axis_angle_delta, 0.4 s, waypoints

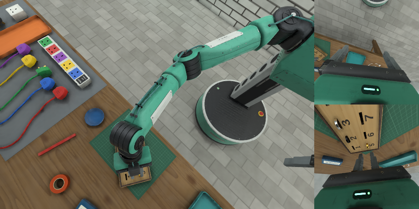R 832 -407 70, 35 36 -86, -72 69 0, 22. L 577 -32 273, 0 0 -100, 0 100 0, 110. Camera 786 -412 660, -34 -13 -93, -55 83 9

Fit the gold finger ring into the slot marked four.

right position: -0.5 0.4 -3.0
left position: 0.0 0.0 0.0; rotation: -0.74 -0.66 0.07 0.1
